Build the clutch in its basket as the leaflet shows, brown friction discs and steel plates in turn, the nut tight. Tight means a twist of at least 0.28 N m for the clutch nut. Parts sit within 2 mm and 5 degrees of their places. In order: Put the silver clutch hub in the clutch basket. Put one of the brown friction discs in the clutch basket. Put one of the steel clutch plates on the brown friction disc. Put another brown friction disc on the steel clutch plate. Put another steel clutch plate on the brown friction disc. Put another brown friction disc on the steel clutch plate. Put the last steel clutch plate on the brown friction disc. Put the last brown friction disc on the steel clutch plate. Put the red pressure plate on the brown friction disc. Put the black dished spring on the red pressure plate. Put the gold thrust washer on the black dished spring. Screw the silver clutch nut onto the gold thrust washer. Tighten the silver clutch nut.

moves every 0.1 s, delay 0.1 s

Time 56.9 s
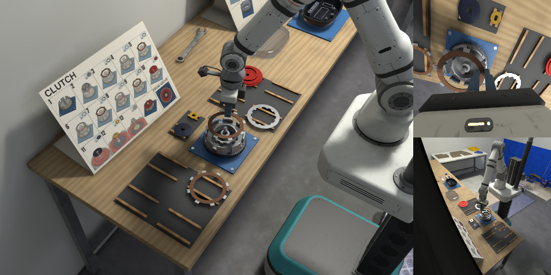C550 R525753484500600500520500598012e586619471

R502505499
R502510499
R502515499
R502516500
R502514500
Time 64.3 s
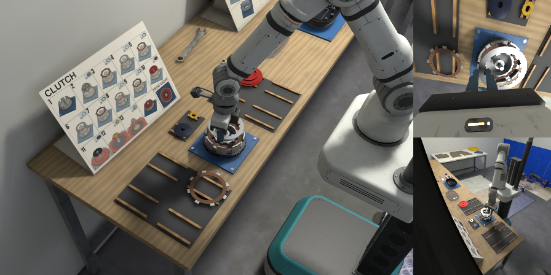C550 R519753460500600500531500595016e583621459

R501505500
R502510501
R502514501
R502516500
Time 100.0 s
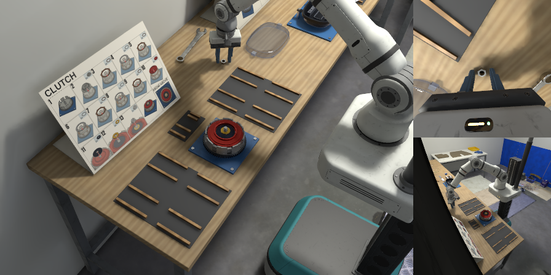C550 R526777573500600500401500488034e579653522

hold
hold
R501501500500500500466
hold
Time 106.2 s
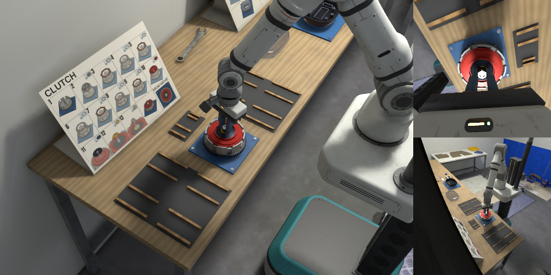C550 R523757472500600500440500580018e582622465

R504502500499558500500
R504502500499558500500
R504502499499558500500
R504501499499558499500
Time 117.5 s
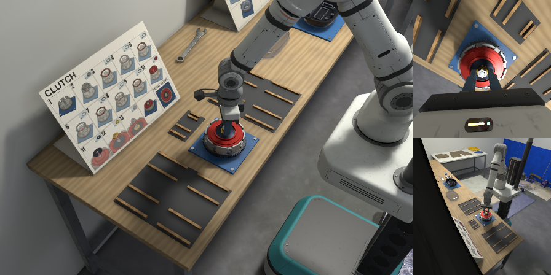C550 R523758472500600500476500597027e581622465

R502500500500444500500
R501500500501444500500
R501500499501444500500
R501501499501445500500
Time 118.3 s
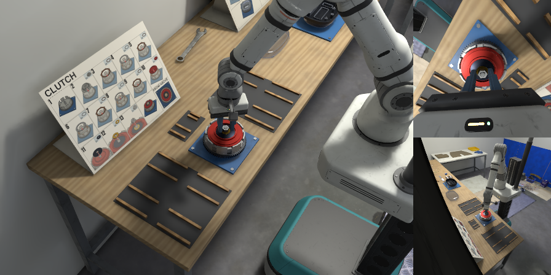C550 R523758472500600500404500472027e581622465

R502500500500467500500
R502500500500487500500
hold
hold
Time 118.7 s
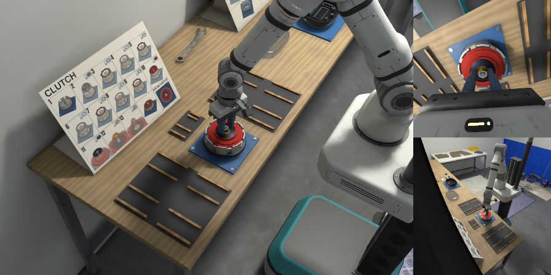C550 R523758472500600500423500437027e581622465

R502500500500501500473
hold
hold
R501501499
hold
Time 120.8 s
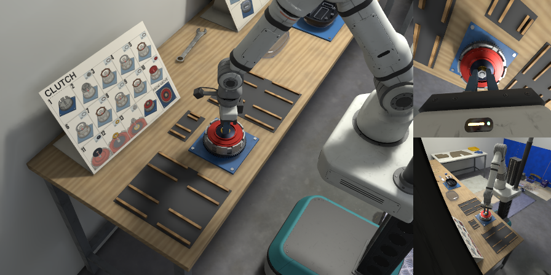C550 R523758472500600500506500600018e581622465

R503501500499555500500
R503501500499555500500
R503501500499556500500
R503501500499556500500
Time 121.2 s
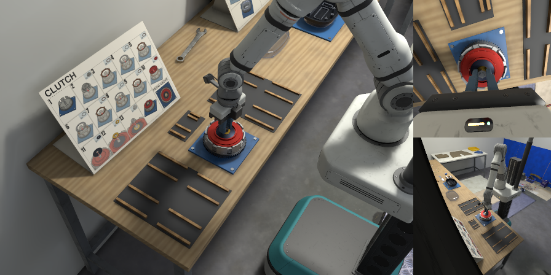C550 R523758472500600501576500565018e581622465

R503501499499556500500
R503501499499556500500
R503501499499556500500
R503501499499555501500
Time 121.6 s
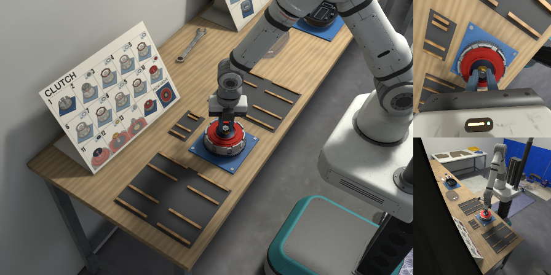C550 R523758472500600501599500490018e581622465

R502501499499555501500
R502501499499556500500
R502501500499556500500
R502501500499552500500
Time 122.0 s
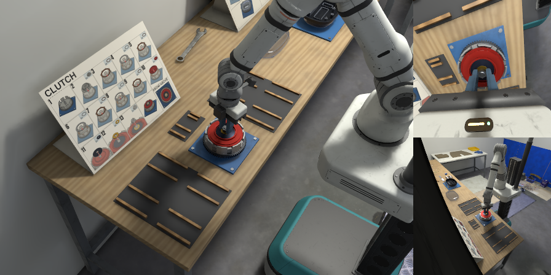C550 R523758472500600500562500421018e581622465

R502501500500533500500
R502500500500513500500
hold
hold
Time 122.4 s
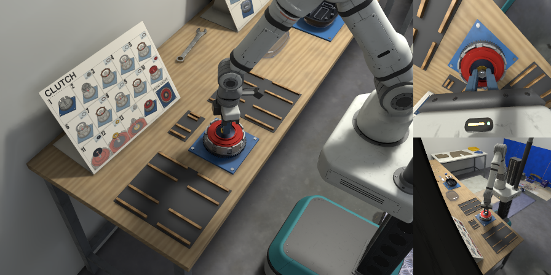C550 R523758472500600500517500401018e581622465

R502500500500500500510
R502500500500500500509
hold
hold
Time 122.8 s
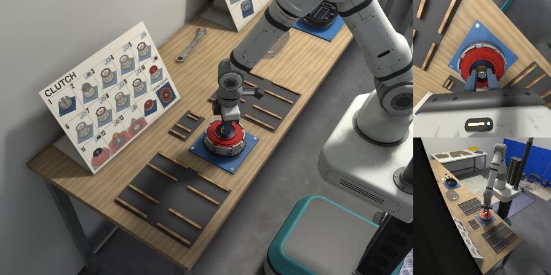C550 R523758472500600500517500401027e581622465

R501501499500496500500
R501501499500478500500
R502500500500457500500
R502500500500446500500
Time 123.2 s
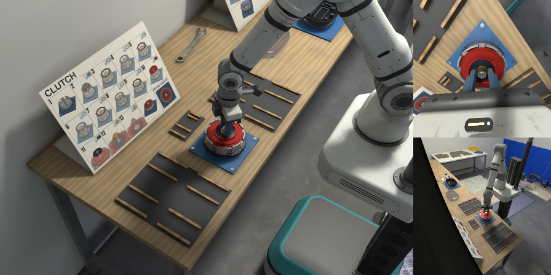C550 R523758472500600500537500407027e581622465

R502500500501445500500
R501500499501445500500
R501500499500444500500
R501500500500444500500
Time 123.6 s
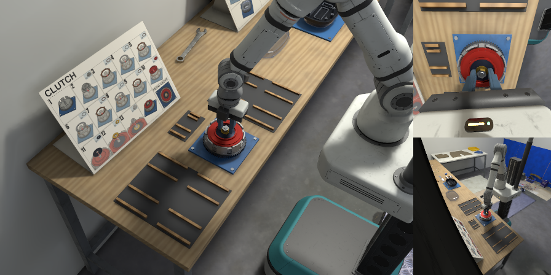C550 R523758472500600500592500462027e581622465

R502501501500444500500
R502501500501444500500
R502500499501444500500
R501500499500445500500
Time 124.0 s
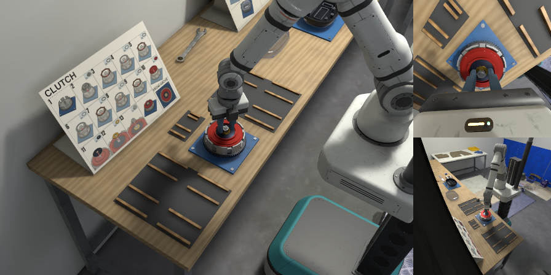C550 R523758472500600501591500540027e581622465

R501500500500445500500
R501501500500444500500
R502500500501444500500
R502500500501444500500
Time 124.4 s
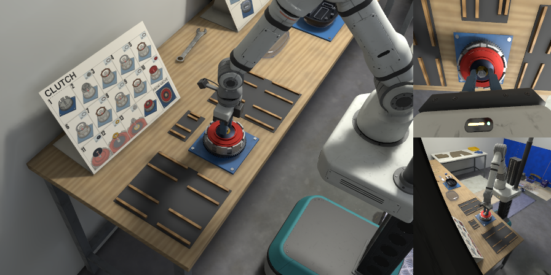C550 R523758472500600500525500597027e581622465

R502500499501444500500
R501501499500445500500
R501501500500445500500
R501500500501444500500
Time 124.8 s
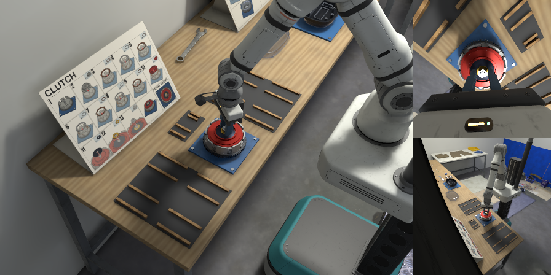C550 R523758472500600500456500590027e581622465

R502500500501444500500
R502500499501444500500
R502500500500445500500
R501500500500444500500
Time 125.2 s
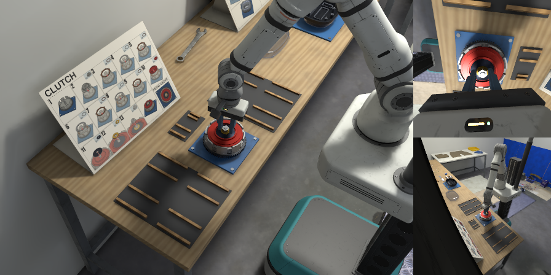C550 R523758472500600500405500530027e581622465

R501500500500444500500
R501501500501444500500
R501500500501448501500
R502500499500467501500
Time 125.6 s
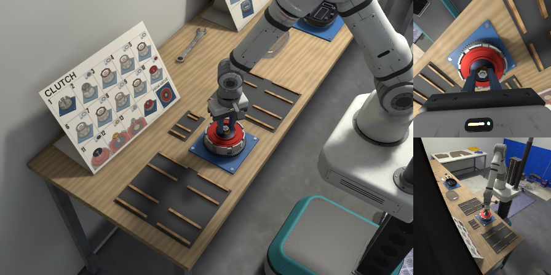C550 R523758472500600500412500453027e581622465

R502500499500487500500
hold
hold
R502500500500501500473
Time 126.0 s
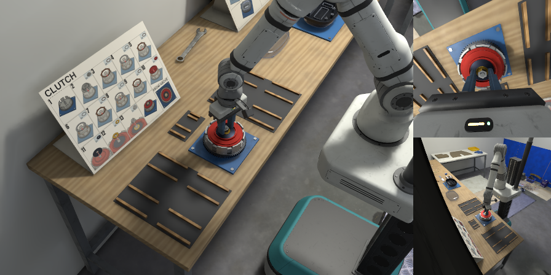C550 R523758472500600500423500436027e581622465

hold
hold
hold
hold
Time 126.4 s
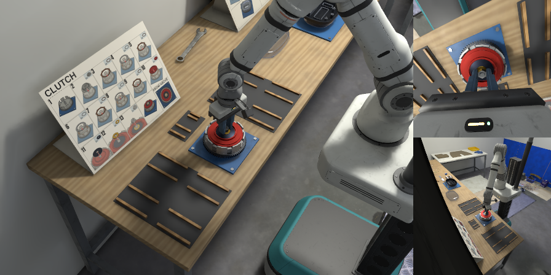C550 R523758472500600500423500436019e581622465

hold
R502501501500504500500
R502501501500522500500
R502501501500543500500
R502501501499554500500
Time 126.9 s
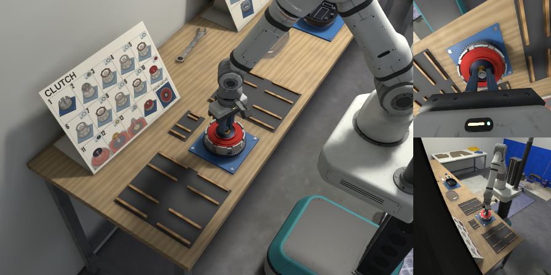C550 R523758472500600500416500446018e581622465

R502501501499556500500
R502501501500556500500
R503501501500557500500
R503501501500557500500
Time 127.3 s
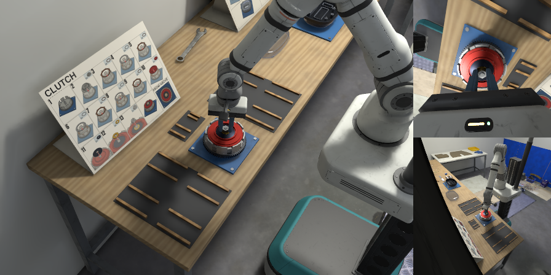C550 R523758472500600500402500521018e581622465

R503501501500556500500
R503501501500556500500
R503501500499557500500
R503501500499557500500
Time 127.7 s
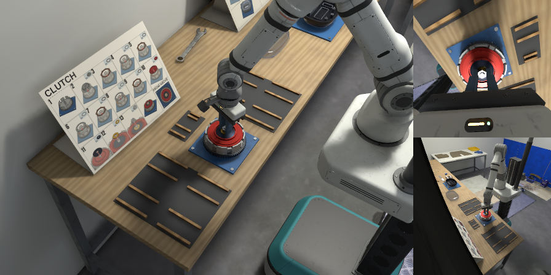C550 R523758472500600500447500585018e581622465

R504501500500556500500
R504501500500556500500
R504501500499557500500
R504501500499557500500
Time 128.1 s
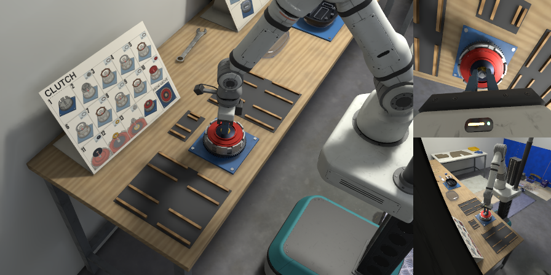C550 R523758472500600500525500597018e581622465

R504501499499557500500
R503501499499556500500
R503501499499556500500
R503501499499557500500
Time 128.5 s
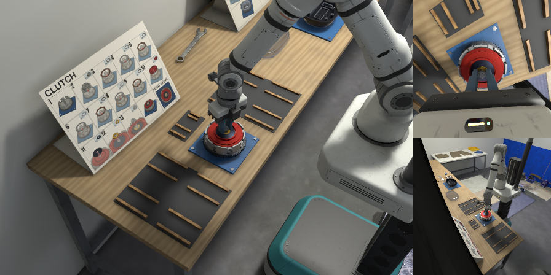C550 R523758472500600501587500549018e581622465

R503501499499557500500
R503501499499557501500
R503501499499557501500
R502501499499557501500
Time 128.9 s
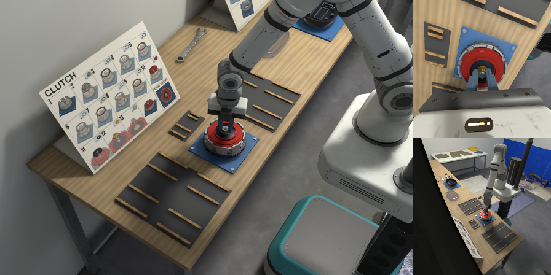C550 R523758472500600501596500471018e581622465

R502501499499556501500
R502501499499556501500
R502501499499552500500
R502501499500534500500
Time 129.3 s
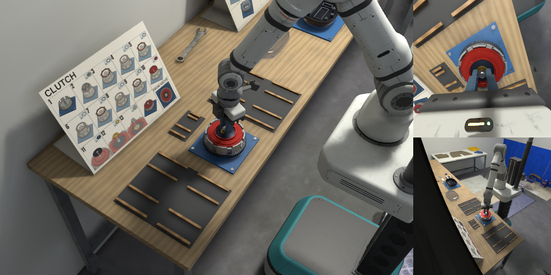C550 R523758472500600500545500411018e581622465

hold
hold
hold
R502500500500500500510
R502500500500500500509
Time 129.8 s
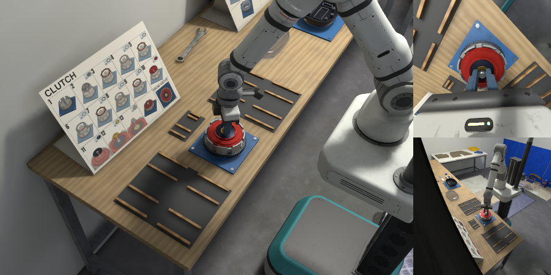C550 R523758472500600500516500401018e581622465

hold
hold
R501501499500488500500
R501501499500467500500
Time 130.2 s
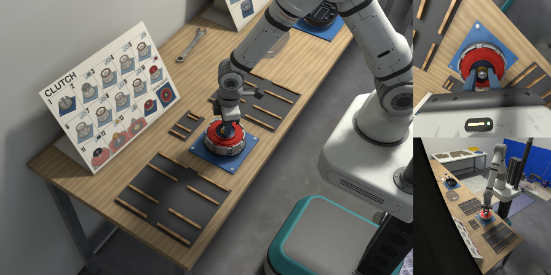C550 R523758472500600500516500401027e581622465

R501500500500451500500
R501500500500445500500
R501500500501444500500
R502500500501444500500
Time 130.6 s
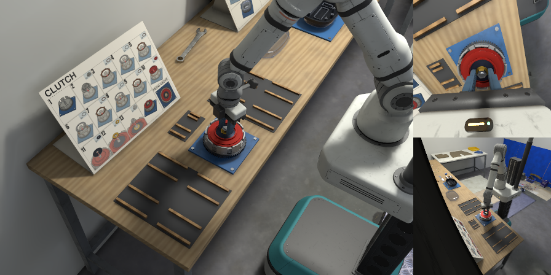C550 R523758472500600500570500428027e581622465

R502500500500444500500
R502500500500444500500
R501501500500444500500
R501501499501444500500
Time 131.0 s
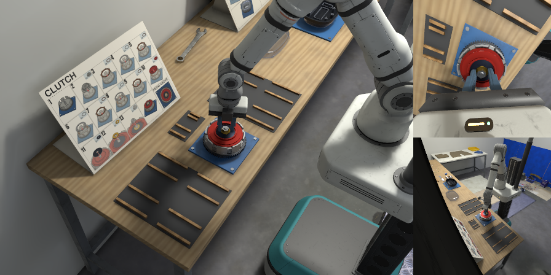C550 R523758472500600500600500501027e581622465

R501500499501445500500
R502500499500445500500
R502500500500444500500
R502501500501444500500
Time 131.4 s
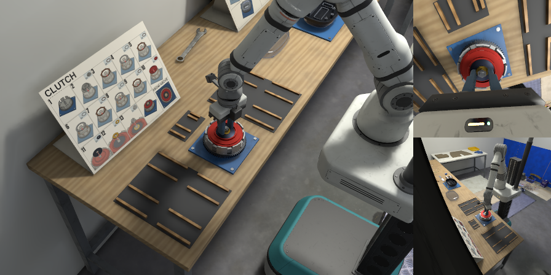C550 R523758472500600500569500572027e581622465

R501500500501444500500
R501500500500444500500
R501500500500445500500
R502501500501445500500
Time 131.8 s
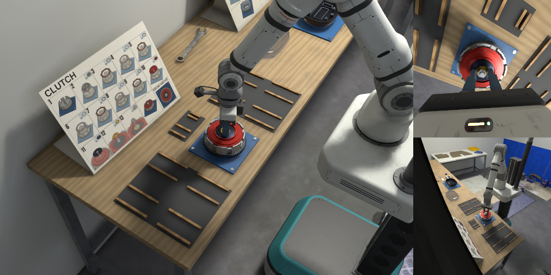C550 R523758472500600500495500600027e581622465

R502501499501444500500
R502500499501444500500
R501500500500444500500
R501500500500444500500
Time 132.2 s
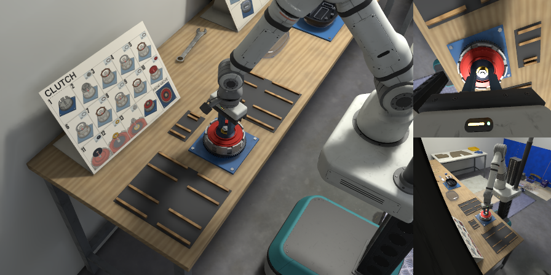C550 R523758472500600500418500558027e581622465

R501500500501444500500
R502500500501445501500
R502500499500445500500
R502500500500444500500
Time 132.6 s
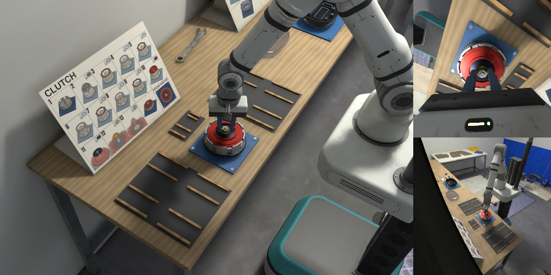C550 R523758472500600500400500491027e581622465

R501501500501456500500
R501501500501478500500
R502500499500494500500
hold
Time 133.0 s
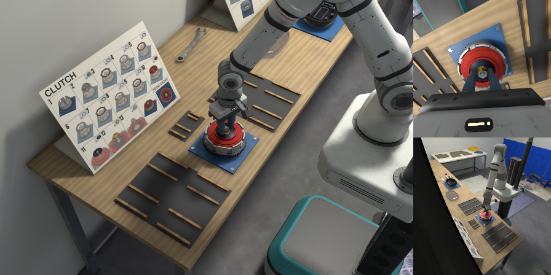C550 R523759472500600501423501437027e581622465

hold
hold
R501501500500500500473
hold
hold
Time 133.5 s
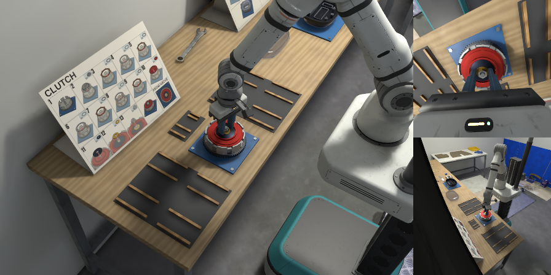C550 R523758472500600500423500436027e581622465

hold
hold
hold
R502500500500512500500
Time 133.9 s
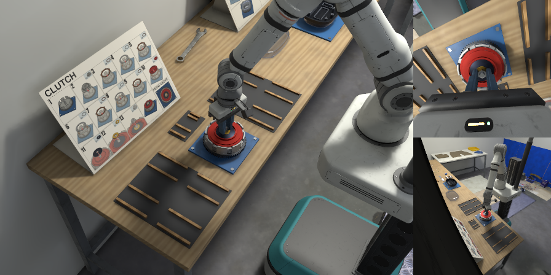C550 R523759472500600500423500436018e581622465

R502500500500534500500
R502500500500550500500
R502500500500555500500
R503500500500555500500
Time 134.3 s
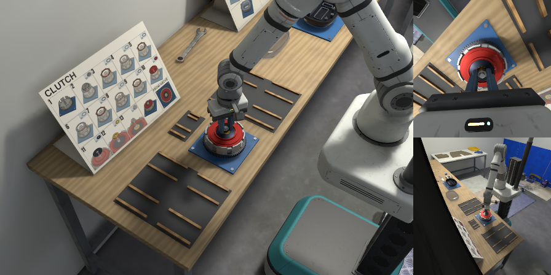C550 R523759472500600500404500472018e581622465

R503500500499556501500
R503500500499556501500
R503500500499556500500
R503500500500555500500
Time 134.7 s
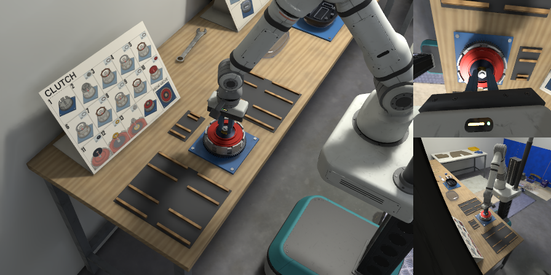C550 R523759472500600500413500550018e581622465

R503500500499556500500
R503500500499556500500
R503500500499556500500
R503500500499555500500
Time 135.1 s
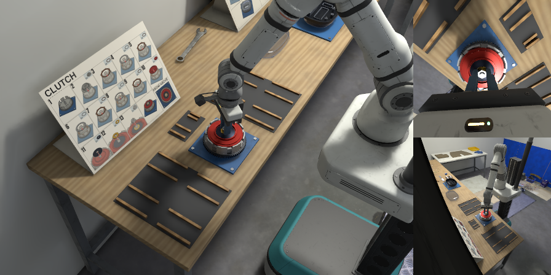C550 R523759472499600500476500597018e581622465

R503500500499556500500
R503500500499556500500
R503500500499556500500
R503500500499556500500
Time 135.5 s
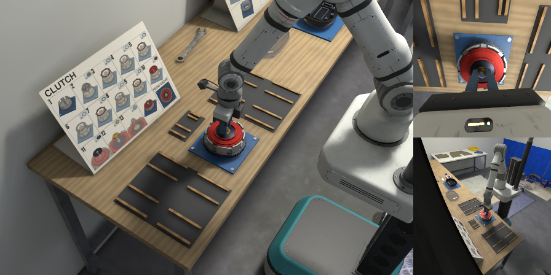C550 R523759472499600501553500585018e581622465

R503500500499557500500
R503500500499549500500
R503500500499535500500
R502500500500500500500
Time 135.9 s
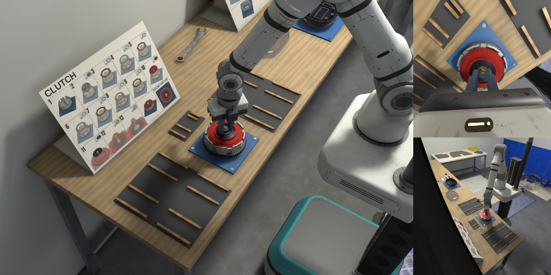C550 R523759472500600501597500526018e581622465

hold
hold
hold
hold
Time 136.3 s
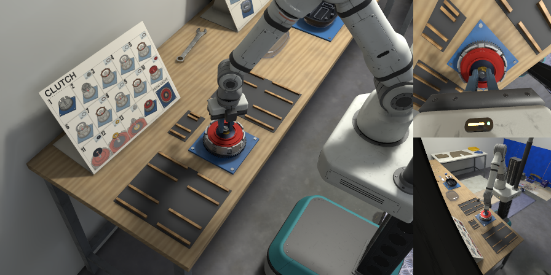C550 R523759472500600501597500524018e580622465

R502500500500498500518
hold
hold
hold
hold
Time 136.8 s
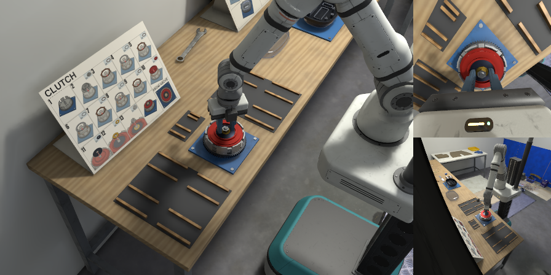C550 R523759472500600500597500526034e580622465

R502496500
R502489500
R503477499
R504464499500500501534
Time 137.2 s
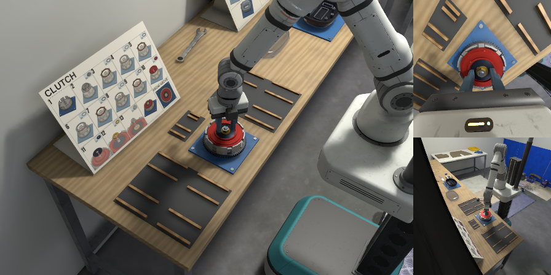C550 R523757472500600500597500526036e582621465

R510456499
R519453499
R524459499
R525468498
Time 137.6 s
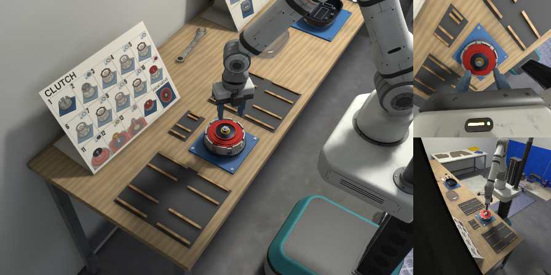C550 R528738472499600500597501526061e601611464

R521479499
R515487499
R509493500
hold
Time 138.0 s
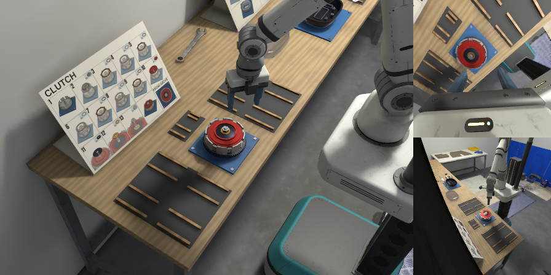C550 R535730471499600500597501526070e609607463

hold
hold
hold
R502500499
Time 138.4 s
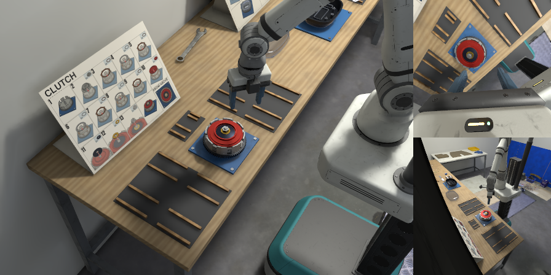C550 R536729471499600500597500526070e610607463

hold
hold
hold
hold
hold
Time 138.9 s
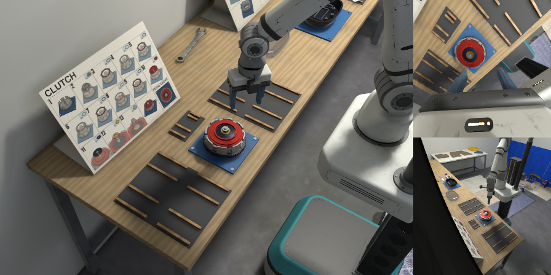C550 R536729471499600500597500526070e610607463

hold
hold
hold
hold
hold
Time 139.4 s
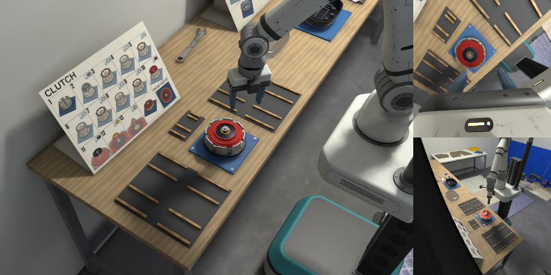C550 R536729471499600500597500526070e610607463

done
